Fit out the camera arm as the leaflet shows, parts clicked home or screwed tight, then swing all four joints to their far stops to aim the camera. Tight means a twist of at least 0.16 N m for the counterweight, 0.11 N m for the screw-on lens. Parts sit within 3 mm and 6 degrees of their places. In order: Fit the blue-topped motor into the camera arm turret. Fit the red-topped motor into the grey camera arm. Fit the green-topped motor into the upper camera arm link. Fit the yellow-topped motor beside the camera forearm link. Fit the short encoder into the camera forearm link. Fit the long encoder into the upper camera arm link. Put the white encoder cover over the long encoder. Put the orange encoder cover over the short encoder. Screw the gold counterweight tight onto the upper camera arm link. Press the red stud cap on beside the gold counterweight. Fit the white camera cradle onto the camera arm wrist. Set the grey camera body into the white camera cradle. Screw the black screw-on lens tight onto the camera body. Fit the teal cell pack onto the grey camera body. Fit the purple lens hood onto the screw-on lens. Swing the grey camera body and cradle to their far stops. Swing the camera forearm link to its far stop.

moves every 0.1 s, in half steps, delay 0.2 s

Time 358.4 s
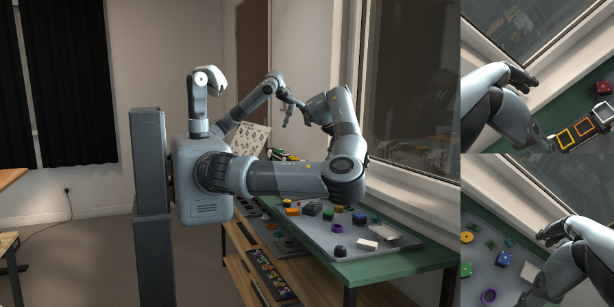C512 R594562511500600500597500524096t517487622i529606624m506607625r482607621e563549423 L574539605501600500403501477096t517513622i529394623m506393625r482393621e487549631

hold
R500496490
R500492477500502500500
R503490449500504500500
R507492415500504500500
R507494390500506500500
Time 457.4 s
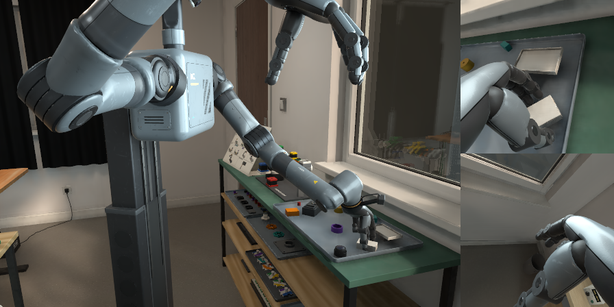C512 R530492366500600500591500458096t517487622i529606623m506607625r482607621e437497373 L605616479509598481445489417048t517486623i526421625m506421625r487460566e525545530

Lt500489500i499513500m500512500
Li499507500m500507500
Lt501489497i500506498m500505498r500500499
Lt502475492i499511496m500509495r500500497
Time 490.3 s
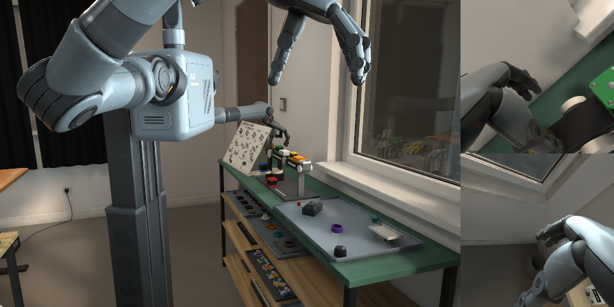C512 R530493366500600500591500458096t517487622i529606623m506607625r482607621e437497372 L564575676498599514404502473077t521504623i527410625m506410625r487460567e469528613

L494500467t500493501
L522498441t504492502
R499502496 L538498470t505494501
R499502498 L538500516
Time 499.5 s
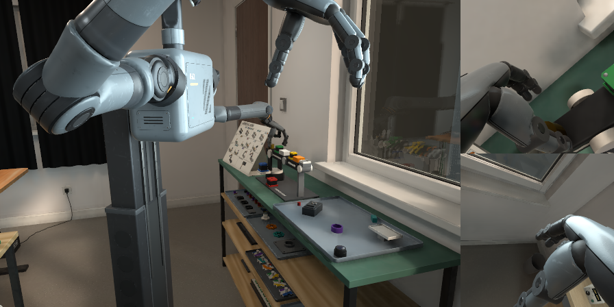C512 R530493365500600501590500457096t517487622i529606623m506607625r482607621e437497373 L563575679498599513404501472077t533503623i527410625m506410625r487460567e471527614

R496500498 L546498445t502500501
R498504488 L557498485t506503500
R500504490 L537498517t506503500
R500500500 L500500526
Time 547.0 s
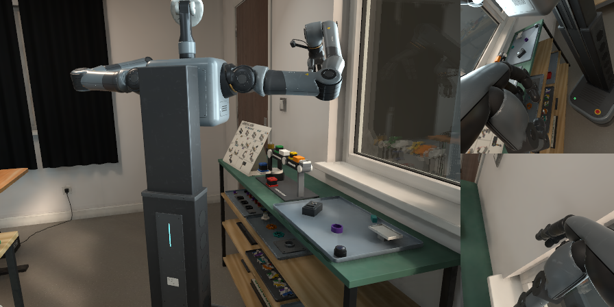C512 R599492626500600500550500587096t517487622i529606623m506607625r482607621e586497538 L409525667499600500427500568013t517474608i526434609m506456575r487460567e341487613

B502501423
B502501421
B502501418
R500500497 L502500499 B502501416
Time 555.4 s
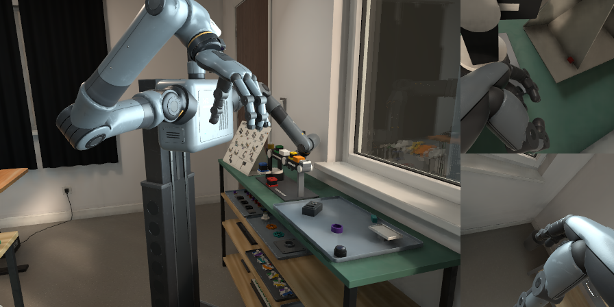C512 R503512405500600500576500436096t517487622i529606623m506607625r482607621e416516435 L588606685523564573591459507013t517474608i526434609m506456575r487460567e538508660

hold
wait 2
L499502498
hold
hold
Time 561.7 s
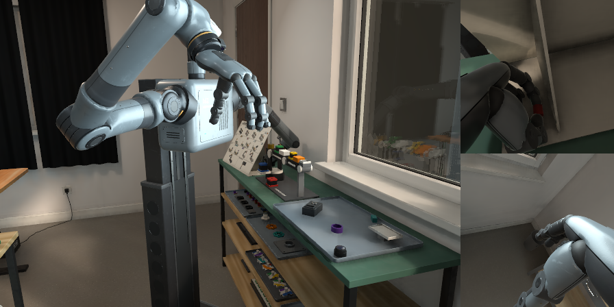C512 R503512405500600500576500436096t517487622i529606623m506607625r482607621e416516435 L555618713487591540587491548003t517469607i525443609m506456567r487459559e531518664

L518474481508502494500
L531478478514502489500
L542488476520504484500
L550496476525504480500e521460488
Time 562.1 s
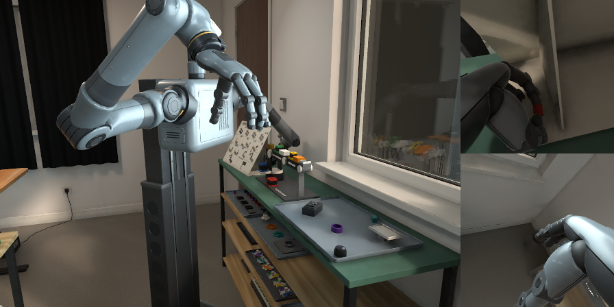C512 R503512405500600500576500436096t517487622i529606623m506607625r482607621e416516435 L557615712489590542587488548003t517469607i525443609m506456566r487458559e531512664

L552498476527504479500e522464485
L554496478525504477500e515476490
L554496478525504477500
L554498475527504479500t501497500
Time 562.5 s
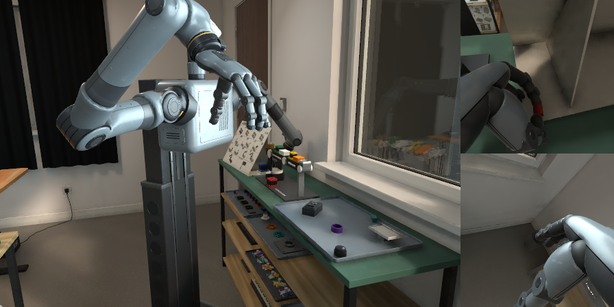C512 R503512405500600500576500436096t517487622i529606623m506607625r482607621e416517435 L568613707502581558585468542003t517469607i525443609m506456566r487458559e535504662

L555496469528504478500
L552494456524502478500
L548492441521500481500
L539488428515496483500
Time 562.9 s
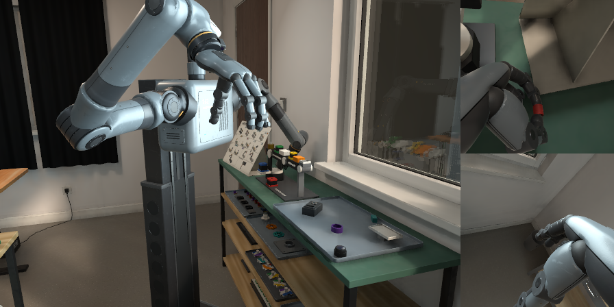C512 R503512405500600500576500436096t517487622i529606623m506607625r482607621e416517435 L580611702516567573579448531003t517469607i525443609m506456566r487458559e536503661

L528484419506492485500
L518482414500490490500
L513482410497488493500
L513484410495488491500
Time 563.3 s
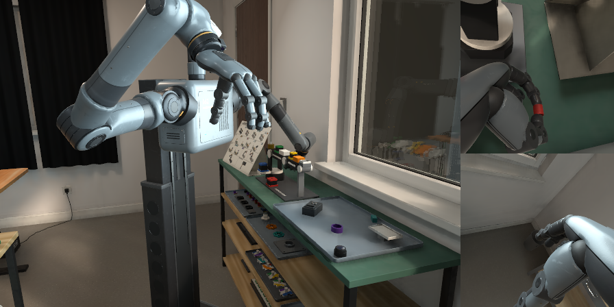C512 R503512405500600500576500436096t517487622i529606623m506607625r482607621e416517435 L589608688521556580571435527003t517469607i525443609m506456566r487458559e538504660

L513482410495488491500t501496499i500505498m500500499r500500499
L512480409494488492500
L512478409492486493500t501497499i500504498
R500500500 L514472409489482496500
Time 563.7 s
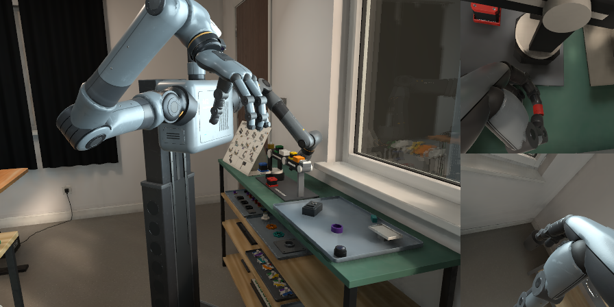C512 R503512405500600500576500436096t517487622i529606623m506607625r482607621e416517435 L591604668518557580564431535003t517468607i525443609m506456566r487458558e539503659

L520464410483478498500
L523454413474474500500t501496499i500505497
L522446416470468501500
L525442419467466501500t501495498i500506496m500500499
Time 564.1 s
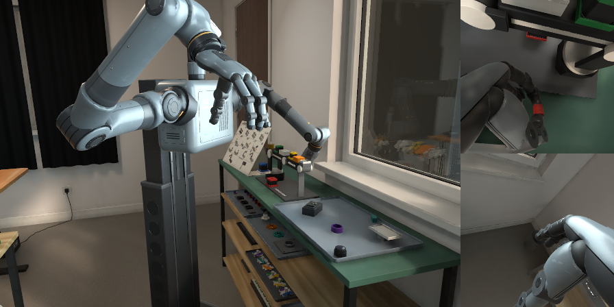C512 R503512405500600500576500436096t517487622i529606623m506607625r482607621e416517435 L594598648510563577556433548002t517468607i525443609m506456565r487458558e541506658

L525440419463466499500t501494498i500507496r500499499
L525440419462466497500t501493498m500499499
L523438420462466494500i499508495
L516436421464468493500e491474502
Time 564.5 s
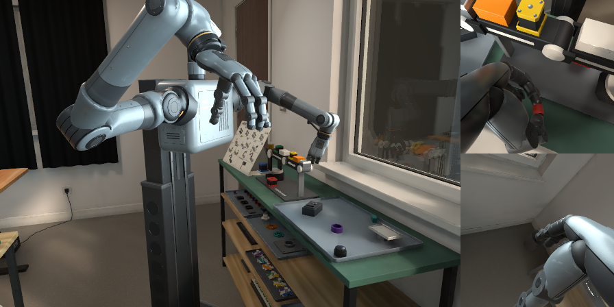C512 R503512405500600500576500436096t517487622i529606623m506607625r482607621e416517435 L598586629494580560542448574002t517468607i525443609m506456564r487458557e543504657

L509434421464472490500e480488511
L496432424463478489500e463538527
L482426430464482487500
L474422439466488486500
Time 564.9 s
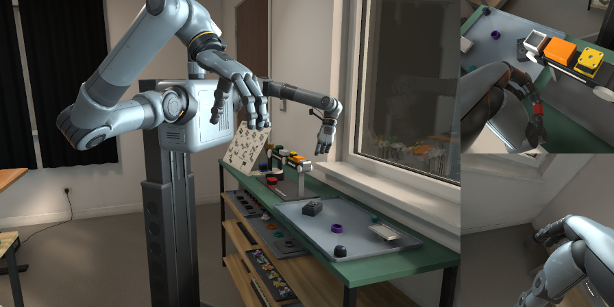C512 R504512405500600500576500435096t517487622i529606623m506607625r482607621e416516435 L602573611488593534521469593002t517468607i525443609m506455564r486457557e541500658

L468426444468492485500
L473440453474494487500
L480456465483496491500
L491478482
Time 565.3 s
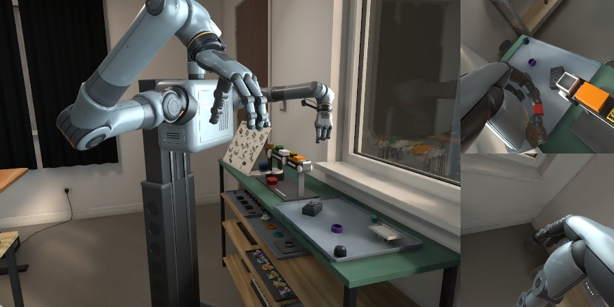C512 R503512405500600500576500436096t517487622i529606623m506607625r482607621e416517435 L597557596496600508510492599002t517468607i525443609m506455564r486457557e531513664

L498494494497500500500t501495498i499507495
L502500499498500501500t501496499i499506496
Lt501498500i500504497
Lm500501501r500501501
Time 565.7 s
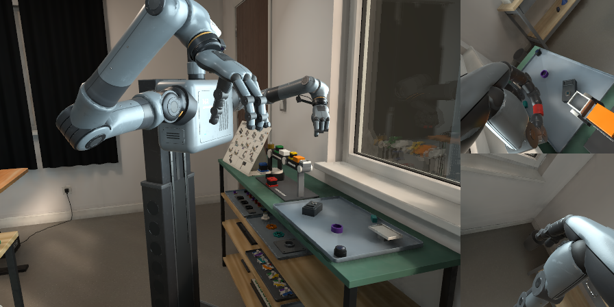C512 R503512405500600500576500436096t517487622i529606623m506607625r482607621e416517435 L594551591500600501508499600002t517468607i525443609m506455564r486457557e528517665

R500490500e500490500 L498490501e498486501
R500474500e500474500 L498474501m500501502e498470501
R500458500e500458500 L500460500e500460500
R498448501e500450500 L500450500e502456499
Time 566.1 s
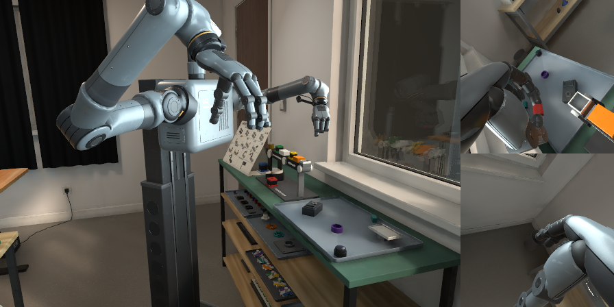C512 R504511405500600500576500436096t517487622i529606623m506607625r482607621e416516435 L594550591500600500508500600003t517468607i525443609m506456564r487458557e528516665

R498444501e502446499 L500444500e502452499
R500450500e500452500 L500448500e500452500
R500456500e500456500 L500456500e500454500
R500466500e498462501 L500466500e498456501
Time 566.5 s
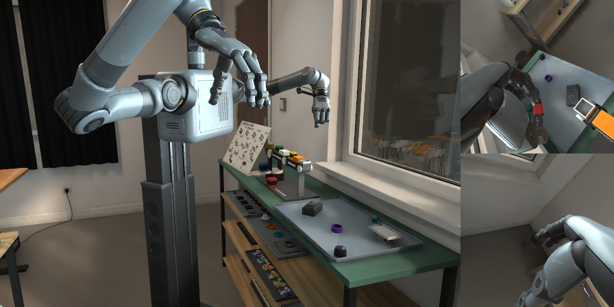C512 R503500405500600500576500436096t517487622i529606623m506607625r482607621e416506435 L594540591500600500508500600003t517469607i525443609m506456566r487458558e528507665

R500480500e497476502 L500480500e498468501
hold
hold
hold
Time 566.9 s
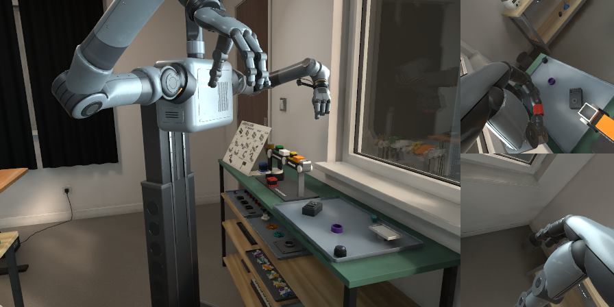C512 R503493405500600500576500435096t517487622i529606623m506607625r482607621e416498435 L594532591500600500508500600003t517469607i525443609m506456566r487458558e528498665

hold
L500502497
L505518483
L508536465
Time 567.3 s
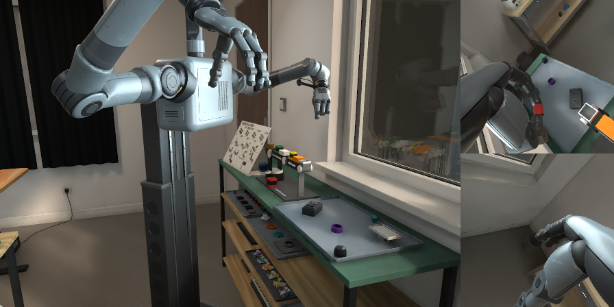C512 R504493405500600500576500436096t517487622i529606623m506607625r482607621e416498435 L594533591500600500508500600003t517469607i525443609m506456566r487458558e528498665

L513556443500498500500t501497499r500500501
L518572429t501496498i500505497m500500499
L518576427499498498500t501495498i500506497m500499499r500500499
L518574432t501494498i500507496m500499498e552498472
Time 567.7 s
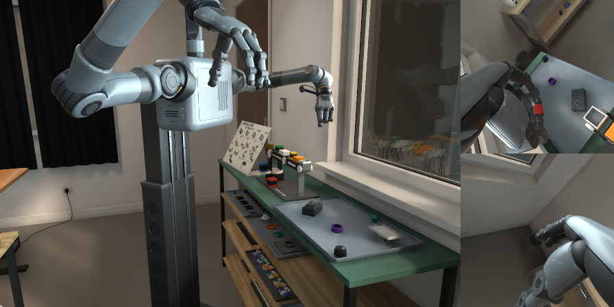C512 R503493405500600500576500436096t517487622i529606623m506607625r482607621e416498435 L596542582499600501507499600003t517469607i525443609m506456566r487458558e532494663

Re500502500 L518576432496496498500t501493498i499508496e549550468
L518578424496496498500i499508495r500499499e548584461
L517580422
L516582423499498498500
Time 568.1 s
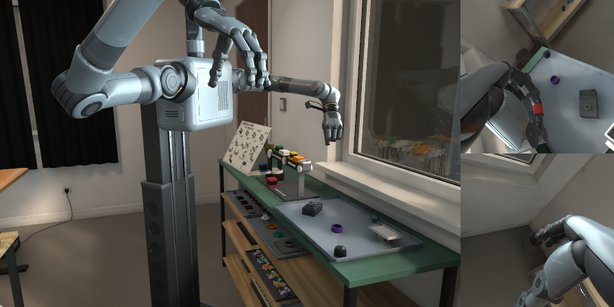C512 R503493405500600500576500436096t517487622i529606623m506607625r482607621e416498435 L600558567499600500505500600002t517468607i525443609m506455564r487458557e544494657

L513586426499496498500
L509586428
R499500498 L505588432498496497500
L503590436
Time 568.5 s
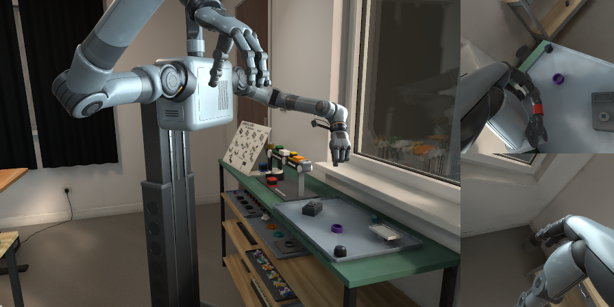C512 R504493405500600500576500436096t517487622i529606623m506607625r482607621e416498435 L604576551499600500503500600002t517468607i525443609m506455564r486457556e553513646

L501592440499496498500
L502592442
L500592449500496497500
L499588457500496497500
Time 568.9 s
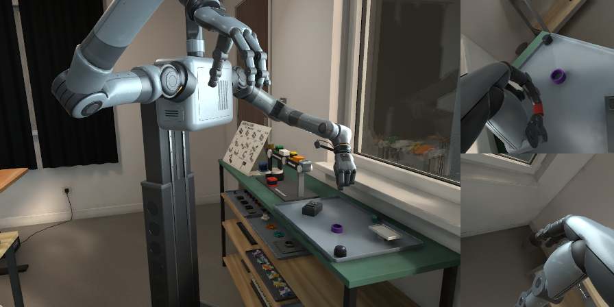C512 R503493405500600500576500435096t517487622i529606623m506607625r482607621e416498435 L605596538499600500501500600002t517468607i525443609m506455564r486457556e555527634

L498576471
L497560487
L499536498
L500514500t501495498
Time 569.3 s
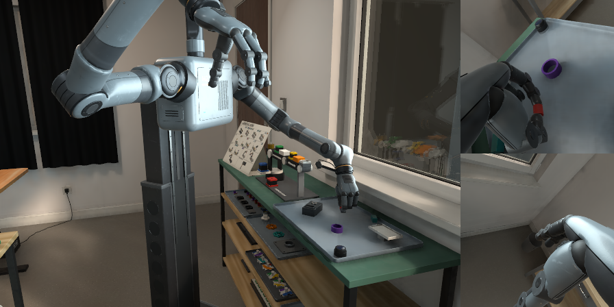C512 R504493405500600500576500435096t517487622i529606623m506607625r482607621e416498435 L605613530500600500499500600002t517468607i525443609m506455564r486457556e555537622

Lt501497500i500505497
Lt501498500i500504497
Lm500500501r500501501
L500508500r500501502
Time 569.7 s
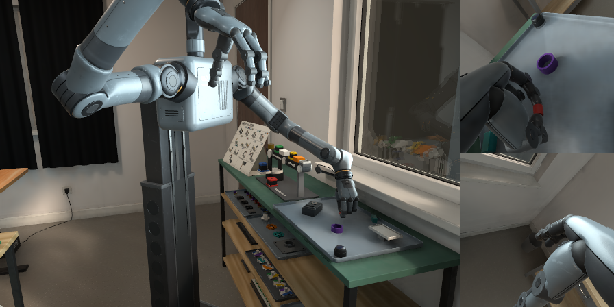C512 R504493405500600500576500436096t517487622i529606623m506607625r482607621e416498435 L605616530500600500499500600002t517468607i525443609m506455564r486457556e555538620

L500518500m500501502
L500524500
L500522500
L500514500
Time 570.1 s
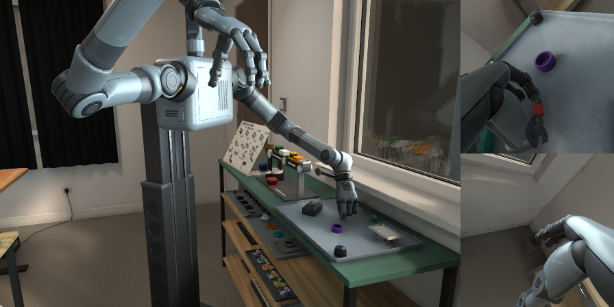C512 R503493405500600500576500436096t517487622i529606623m506607625r482607621e416498435 L605619530500600500499500600003t517469607i525443609m506455565r487458558e554539619

hold
hold
hold
Lt500498499i500502499
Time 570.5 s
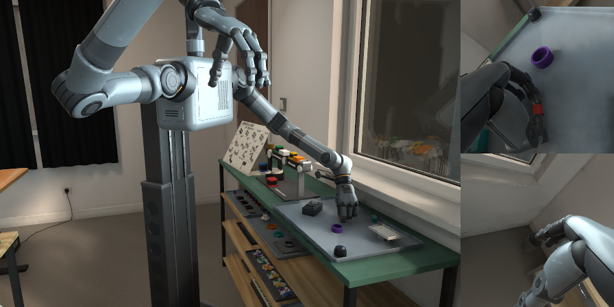C512 R503493405500600500576500436096t517487622i529606623m506607625r482607621e416498435 L605621530500600500499500600002t518468607i525444608m506456566r487458558e554540618

L500500500t500499500i500501500
Lt500501500i500499500
Lt500502500i500498500
Lt500503500i500497500
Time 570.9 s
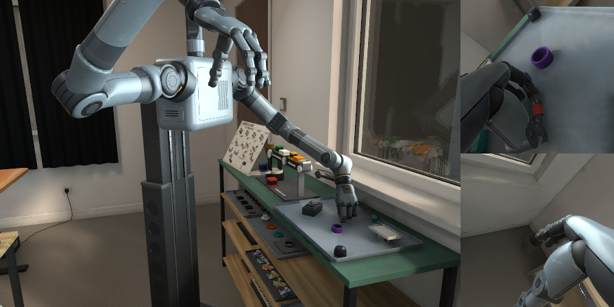C512 R503493405500600500576500436096t517487622i529606623m506607625r482607621e416498435 L605621530500600500499500600002t517469607i525443609m506456566r487458558e554540618

Lt500503500i500497500
Lt500507501i501491500m500500503r500501502
Lm500500506r500501505
Lm500500506r500501505
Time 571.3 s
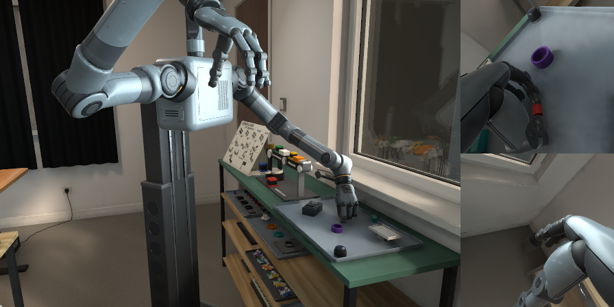C512 R504493405500600500576500436096t517487622i529606623m506607625r482607621e416498435 L605621530500600500499500600007t517472607i525440609m506456566r487458558e554540618

Lt500502500m500500506r500501505
Lr500501504
hold
Lm500500501
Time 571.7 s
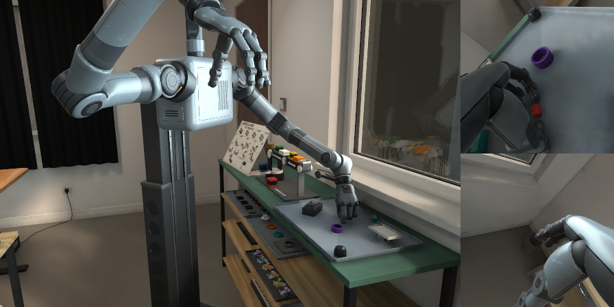C512 R503493405500600500576500436096t517487622i529606623m506607625r482607621e416498435 L605621530500600500499500600016t517477608i526433609m506456573r487459564e554540618

L498496501t500498500r500500501
L498476501t501497499i500503499
L500450500500498500500t501493498i500506498m500500497r500500497
L500426500500492500500t501492498i500508497
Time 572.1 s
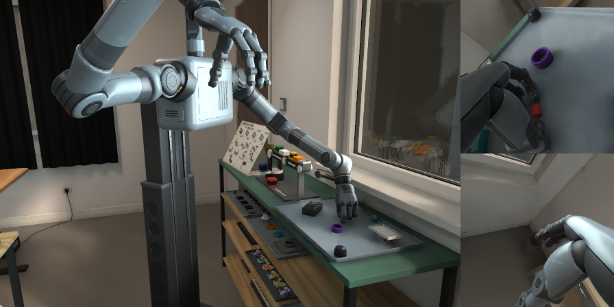C512 R504493405500600500576500436096t517487622i529606623m506607625r482607621e416498435 L604621530500600500499500600015t517476608i526433609m506456574r487460566e554540618

L498408501500484500500t499501501i500498501m500500501r500500501
L496394501498476501500
L494388499498472501500e502468542
L496384498500468500500e503470536
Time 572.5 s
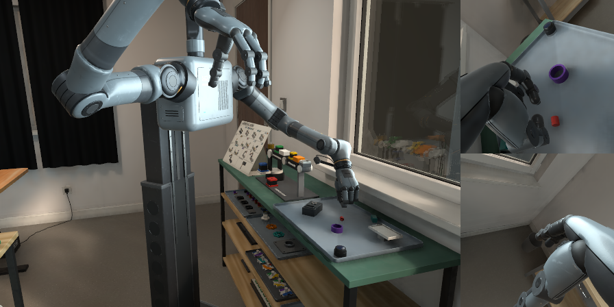C512 R504493405500600500576500436096t517487622i529606623m506607625r482607621e416498435 L604603530501600500491500600008t518471607i525437607m506456573r487460565e554536625

L497384500501466502500
L497384500501466502500
L497384500500468500500
L494388499500468500500
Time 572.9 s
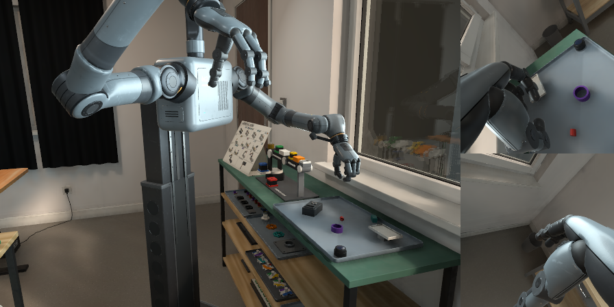C512 R504493405500600500576500436096t517487622i529606623m506607625r482607621e416498435 L603578530500600500467500594013t517475608i526433609m506456575r487460567e554530633

L496394501501470502500
L497416500501476502500
L499442498500484500500
L500470500500492500500
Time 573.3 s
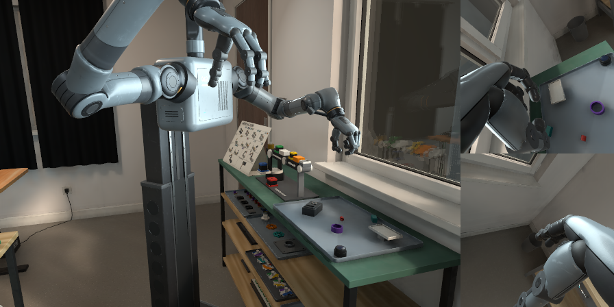C512 R503493405500600500576500436096t517487622i529606623m506607625r482607621e416498435 L602555531501600500447501585013t517475608i526433609m506456575r487460567e557525635

hold
hold
L500500500
hold
B500500503
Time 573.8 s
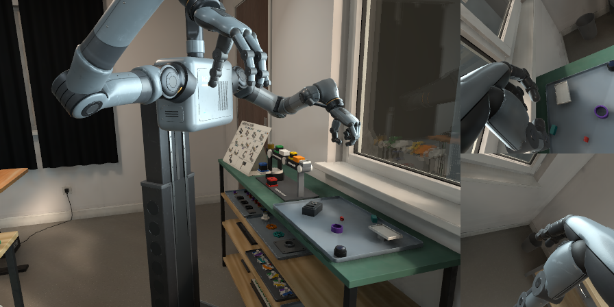C512 R504493405500600500576500436096t517487622i529606623m506607625r482607621e416498435 L602549531500600500442500581013t517475608i526433609m506456575r487460567e558523634

B500500509
B500500518
B500500526
R502498503 B500500532
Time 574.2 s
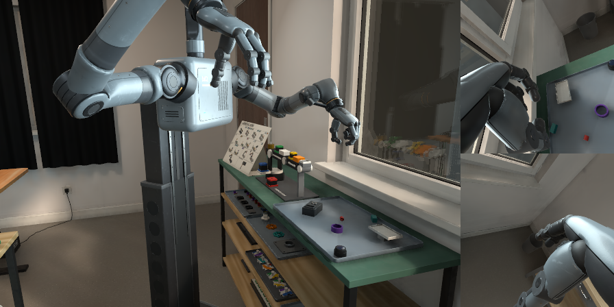C512 R506493405500600500577500437096t517487622i529606623m506607625r482607621e417498435 L602549532500600500441500581013t517475608i526433609m506456575r487460567e558523635

B500500537
L500500503 B500500543
R501500502 L500500503500498500500 B500500549
B500500555
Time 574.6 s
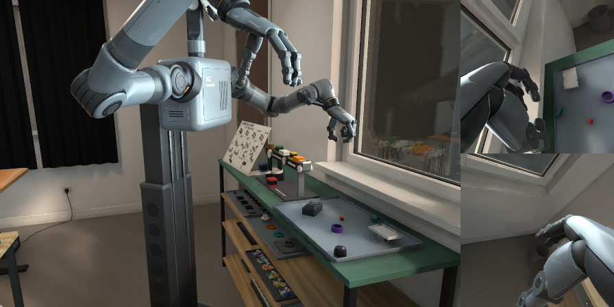C512 R521493411500600500583500445096t517487622i529606623m506607625r482607621e428498431 L604549547500600500433500574013t517475608i526433609m506456575r487460567e550523643

B500500560
B501500565
B501500570
R501500502 B500500574
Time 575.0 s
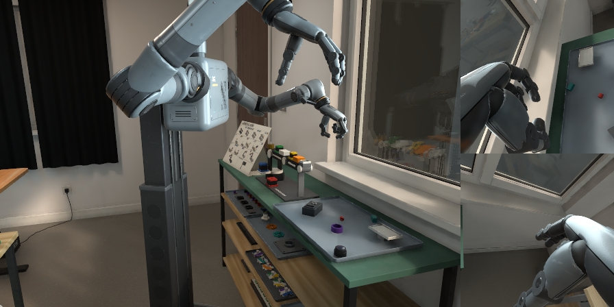C512 R544493423500600500591500459096t517487622i529606623m506607625r482607621e449498428 L604549571500600500421500562013t517475608i526433609m506456575r487460567e535523656

L500500503 B500500577
B500500580
R498498501 B500500583
B500500585
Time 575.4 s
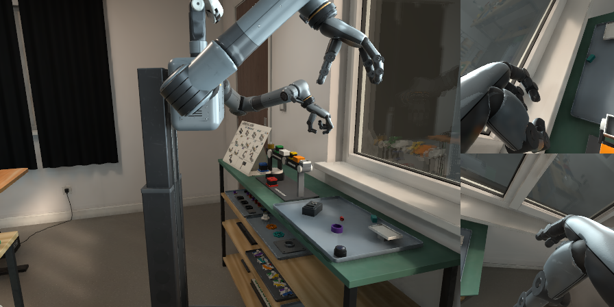C512 R572493445500600500598500480096t517487622i529606623m506607625r482607621e477497428 L598550603500600500410500543013t517475608i526433609m506456575r487460567e512523670

B500500586
B500500587
B501500587
B501500586
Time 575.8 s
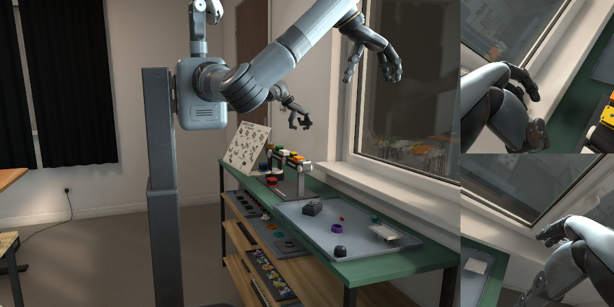C512 R597493477500600500600500505096t517487622i529606623m506607625r482607621e508497436 L582550635500600500402500519013t517475608i526433609m506456575r487460567e483523680

B500500585
B500500584
B500500582
B500500578
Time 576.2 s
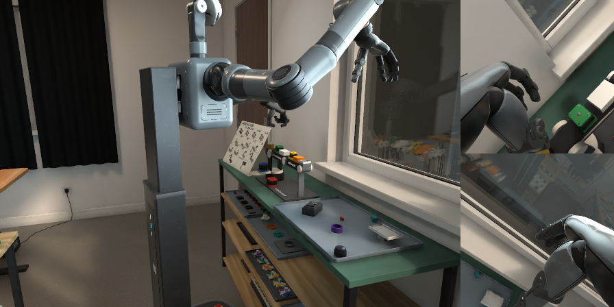C512 R613493514500600500595500531096t517487622i529606623m506607625r482607621e538497452 L558550664500600500400500493013t517475608i526433609m506456575r487460567e451523681

B500500575
B500500571
B500500567
B501500562
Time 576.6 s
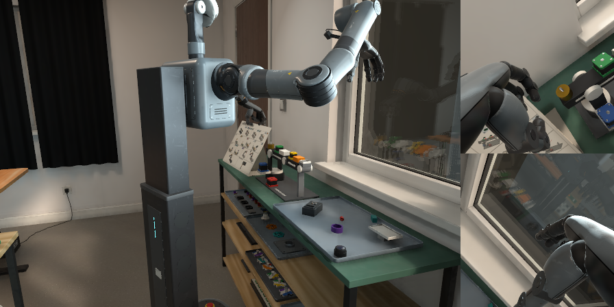C512 R619493550500600500586500552096t517487622i529606623m506607625r482607621e560497473 L531550683500600500404500471013t517475608i526433609m506456575r487460567e423523676

B501500557
L502500499 B500500552
R500500497 B500500546
B500500539
